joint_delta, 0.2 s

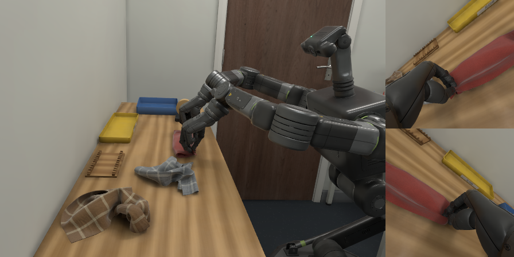R joints 122 50 -96 106 -111 71 -117, 612 -203 830, 1 4 -100, 100 -3 1, 0, tips 16 57 117, 25 45 123, 5 39 119, -10 44 56, -22 42 51. L joints 120 20 -93 95 66 -79 78, 611 2 830, 0 -4 -100, -100 2 0, 0, tips 16 -44 123, 24 -54 125, 9 -55 125, -10 -43 56, -22 -42 51. Torso joints 99. Base. Camera 710 984 1231, -9 -94 -32, -100 8 6

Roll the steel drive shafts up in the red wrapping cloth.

R493499498496494493499500t503513491i494490495m500497498r500500500l500500500 L494500497499494504501500t504471484i496515493m496514492r500500500l500500500 B500500500
